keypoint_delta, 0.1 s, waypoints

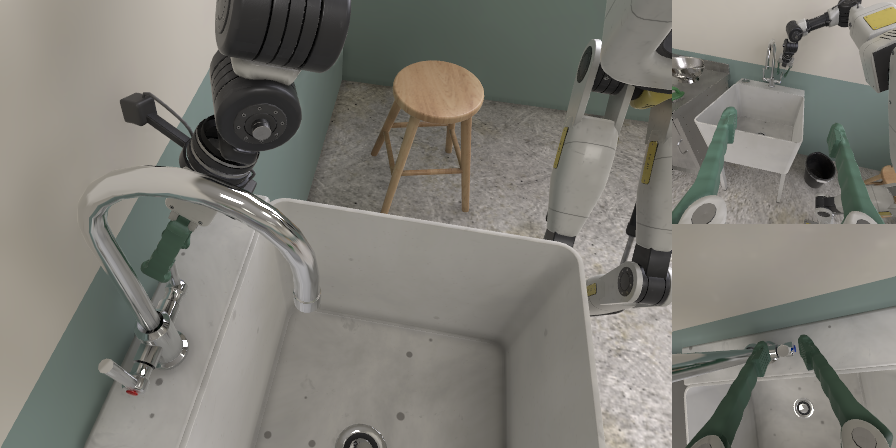R -187 506 335, -49 87 -8, 18 20 96, 41. L 654 276 287, -97 25 7, 8 2 100, 124. Camera 940, 2 80 60, 100 -2 0

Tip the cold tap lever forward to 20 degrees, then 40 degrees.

R501500500505507535491492465 L500500500
